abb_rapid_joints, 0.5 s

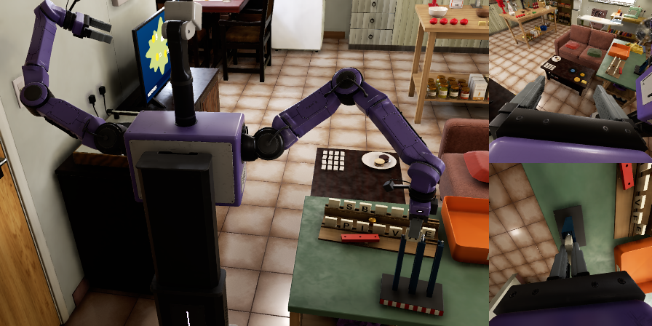R joints 150 47 -115 98 75 -76 -24, -91 -671 255, 1 0 -100, 98 -18 1, 10. L joints 148 71 70 70 117 110 -90, 480 378 652, 37 -82 -43, -93 -34 -13, 94. Torso joints 820. Base. Camera -1214 -348 1148, 85 12 -52, 12 -99 -3
T_ROB_R: MoveAbsJ [149.9,47.4,-115.2,97.8,75.4,-76.0,-24.1], vmax, fine, tool0;
T_ROB_R: g_MoveTo 10.3;
T_ROB_L: MoveAbsJ [147.6,70.6,69.6,70.1,116.6,110.0,-90.5], vmax, fine, tool0;
T_ROB_L: g_MoveTo 94.0;
Set_torso [819.7];
Set_base [0.0,0.0,0.0];

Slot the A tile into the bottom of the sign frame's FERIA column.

T_ROB_R: MoveAbsJ [149.3,54.3,-108.8,97.7,77.1,-66.1,-29.9], vmax, fine, tool0;
T_ROB_R: g_MoveTo 7.5;
T_ROB_L: MoveAbsJ [147.6,70.6,69.6,70.0,116.6,110.1,-90.5], vmax, fine, tool0;
